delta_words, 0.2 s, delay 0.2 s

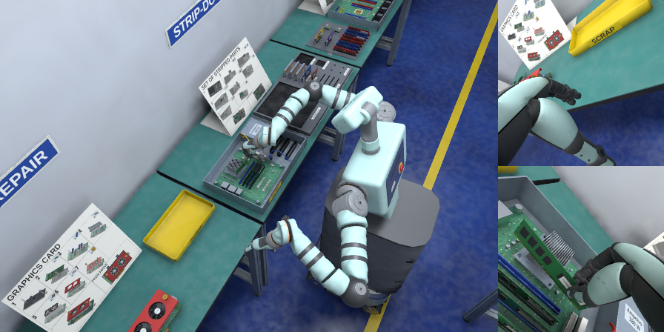R -82 1417 1100, 0 100 0, -87 0 49, 0, tips 13 34 104, 17 45 105, 4 44 106. L -40 1399 633, 0 100 0, 100 0 3, 81, tips 13 10 103, 18 -89 104, 3 -90 105. Base. Camera 1511, -5 80 59, 100 6 0

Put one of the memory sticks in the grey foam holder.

R right 44 up 43 away 65 tipaway 0t501515494i500490496m500493496 L right 0 B500500500
